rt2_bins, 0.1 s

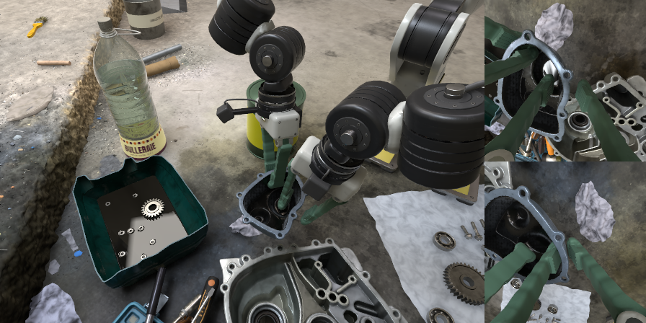R 483 -255 198, 16 15 -98, -58 -79 -22, 7. L 522 -181 201, -3 -25 -97, -4 97 -25, 34. Camera 842 -77 664, -56 -40 -72, -58 81 0

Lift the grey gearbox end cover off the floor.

0 128 128 128 128 128 128 255 128 128 128 128 128 128 255
